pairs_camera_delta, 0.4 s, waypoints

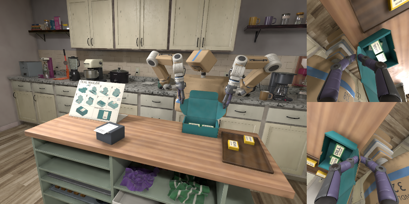R 200 0 1143, 14 96 23, -18 -21 96, 0, tips 0 -5 145, 0 8 146. L 467 30 1064, -19 92 33, -72 10 -68, 0, tips 0 6 145, 0 -7 146. Base. Camera 468, 3 -96 -27

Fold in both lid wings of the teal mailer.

R: position x=+7 y=+8 z=-26 rotation rx=-1.9 ry=-25.1 rz=-7.9 thumb thumb_x=+0 thumb_y=+18 thumb_z=-10 index index_x=+0 index_y=-29 index_z=-17 | L: position x=-22 y=+5 z=-18 rotation rx=-2.5 ry=+24.5 rz=+9.3 grip=+1 thumb thumb_x=+0 thumb_y=-19 thumb_z=-11 index index_x=+0 index_y=+30 index_z=-19 | base forward=+0 left=+0 turn_left=+0.0
